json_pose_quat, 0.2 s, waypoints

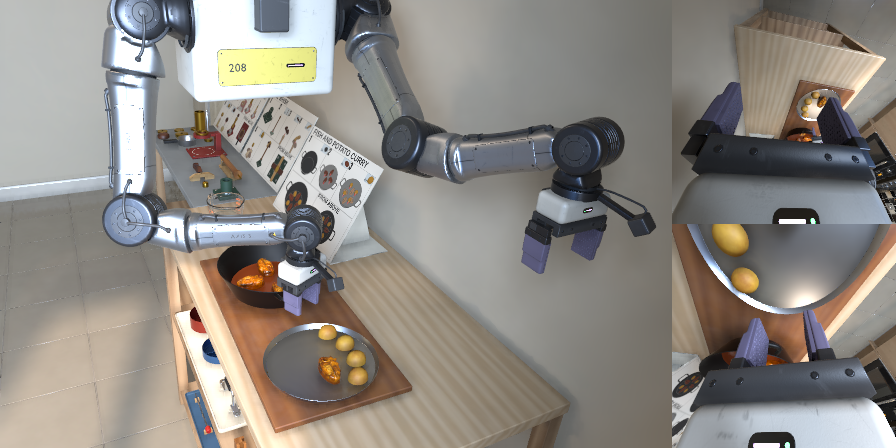R 289 -3 126, 0 0 -100, 44 -90 0, 45. L 665 258 387, 0 1 -100, 0 -100 -1, 94. Base. Camera 1157 -384 786, -79 41 -45, 44 90 5
{"right": {"position": [0.289, -0.003, 0.126], "rotation": [0.000, 0.974, 0.228, -0.002], "gripper": 0.045}, "left": {"position": [0.665, 0.258, 0.387], "rotation": [0.003, -1.000, 0.000, -0.001], "gripper": 0.094}, "base": [0.000, 0.000, 0.000]}

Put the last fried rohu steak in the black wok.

{"right": {"position": [0.349, 0.006, 0.119], "rotation": [0.001, 0.995, 0.095, 0.000], "gripper": 0.048}}
